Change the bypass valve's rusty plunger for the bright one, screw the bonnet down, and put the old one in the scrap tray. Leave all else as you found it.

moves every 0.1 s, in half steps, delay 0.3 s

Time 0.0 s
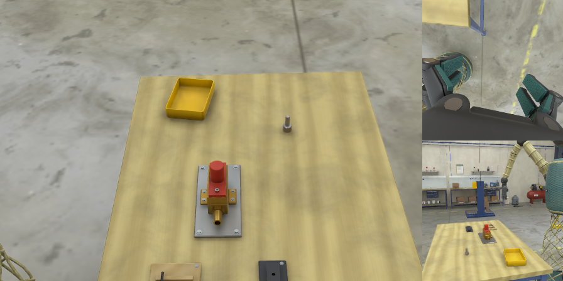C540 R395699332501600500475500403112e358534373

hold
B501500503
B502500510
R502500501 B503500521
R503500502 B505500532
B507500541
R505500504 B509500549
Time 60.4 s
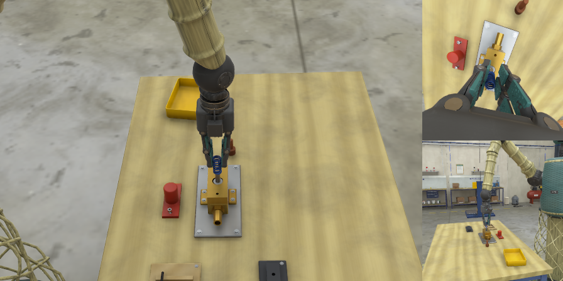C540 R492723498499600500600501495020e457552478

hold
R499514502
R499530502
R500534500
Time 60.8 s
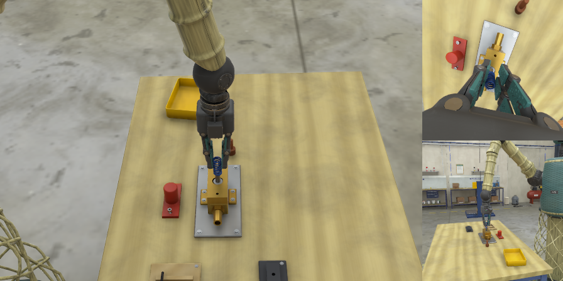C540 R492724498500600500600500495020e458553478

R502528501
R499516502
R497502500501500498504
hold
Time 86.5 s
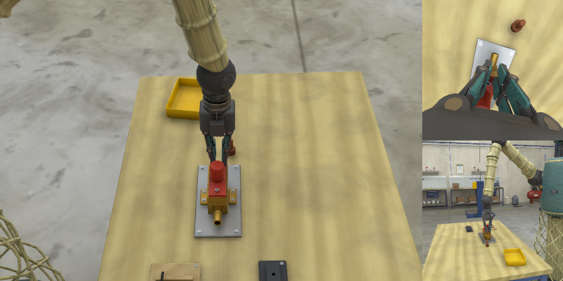C540 R493733511499600500600501495013e462562489

R516500490
R518502519
R512500543
R503502538
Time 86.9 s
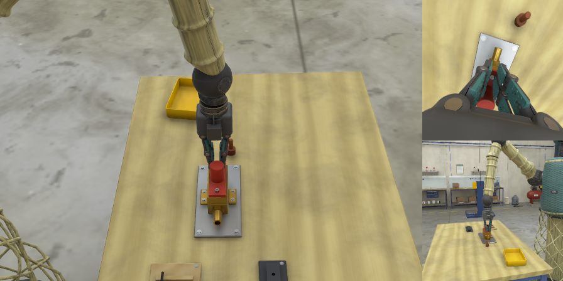C540 R492733506500600500600500496013e462561486

R492500517
R485500483
R485498460
R502498468
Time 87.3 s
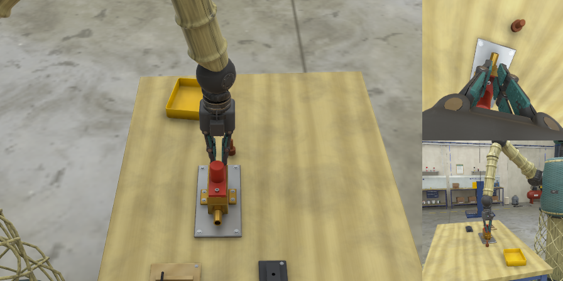C540 R493733511499600500600501495013e462562489

R517500488
R520500520
R511500541
R501500537
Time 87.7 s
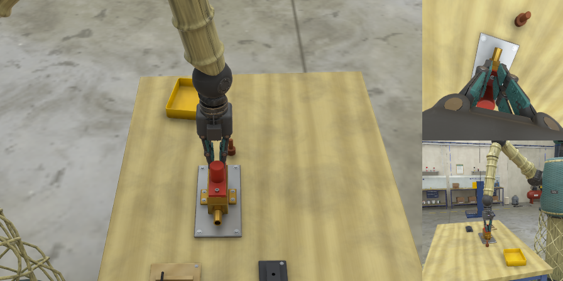C540 R492733506500600500600500496013e462561486

R490502515
R484500482
R487498462
R502500468
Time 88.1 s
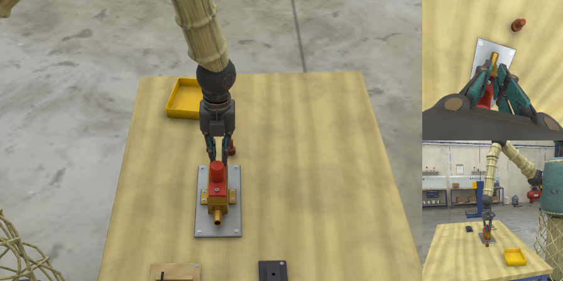C540 R493733511499600500600501495013e462562488

R517500488
R519500518
R510500539
R502500540
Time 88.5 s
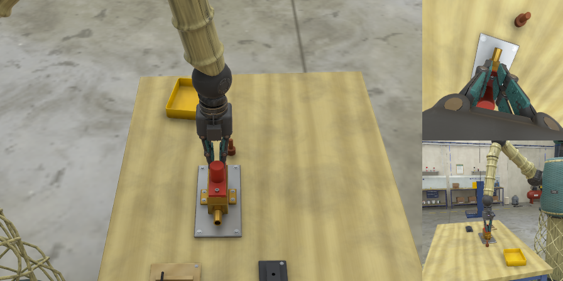C540 R492733506500600501600500496013e462561486

R491500521
R484500488
R487498464
R502500468
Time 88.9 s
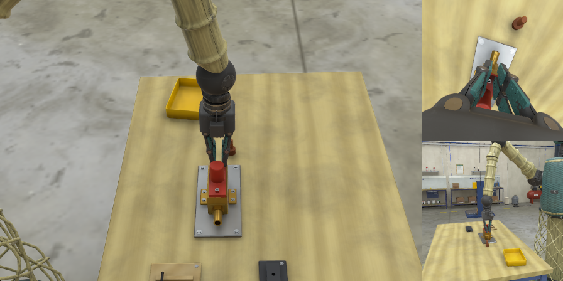C540 R493733510499600499600501496013e462562488

R517500488
R519500518
R510500539e495506529
R501500537
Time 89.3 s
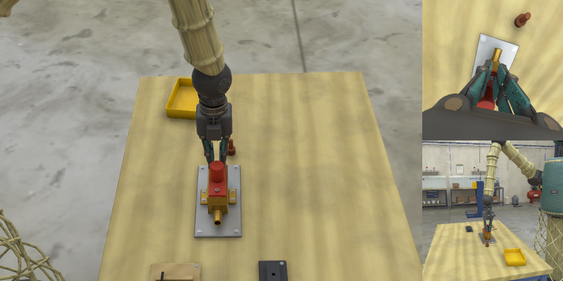C540 R492733506500600500600500496013e462561486

R490500520
R486500489
R487498464
R502500468
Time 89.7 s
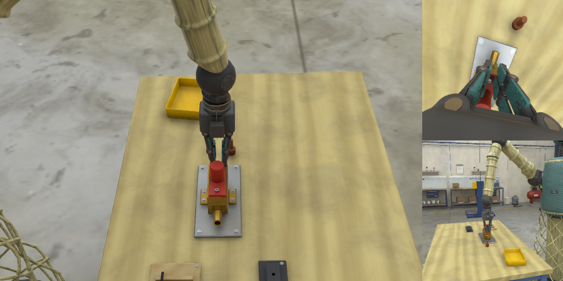C540 R493733510499600499600501496013e462562489

R517500488
R519500518
R511500537
R501500537
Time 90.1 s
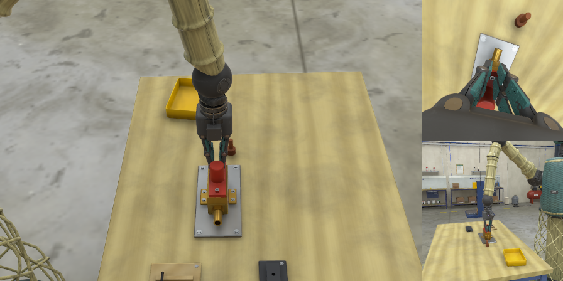C540 R492733506500600500600500496013e462561487

R490500520
R484500488
R487498464
R504500470
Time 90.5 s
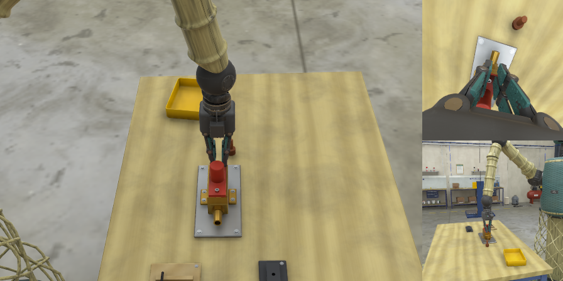C540 R493733510499600499600501496013e462562489

R517500485
R519500512
R509500527500496500500
R500500526501470498500
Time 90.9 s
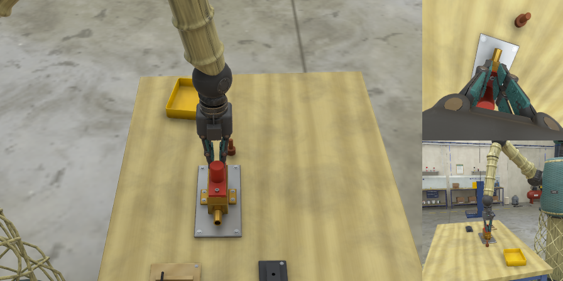C540 R492733506500600500600500496013e462561487

R491500508500442497500
R488500499501430498500
R490500497501432498486
R495500496501458498500
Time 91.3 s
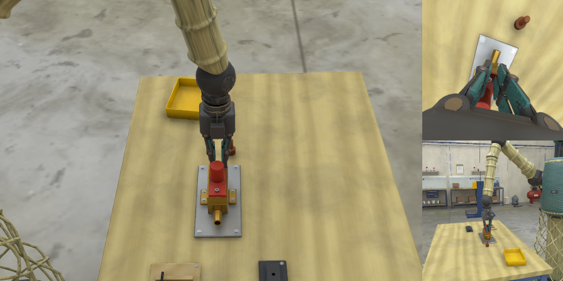C540 R493733508499600500600501505014e462562486

R500500500500486500500
hold
hold
hold
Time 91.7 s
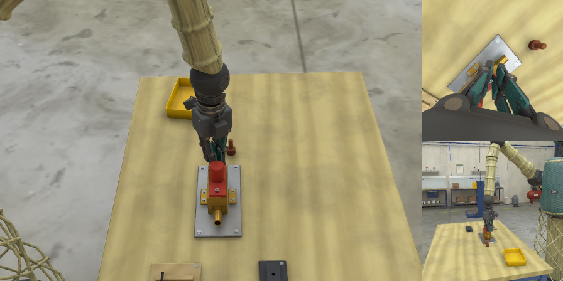C540 R490733508500600500588500547009e463562483

R506500502501530498500
R510500503501560498500
R512500504500572500500
R513500503498576499500
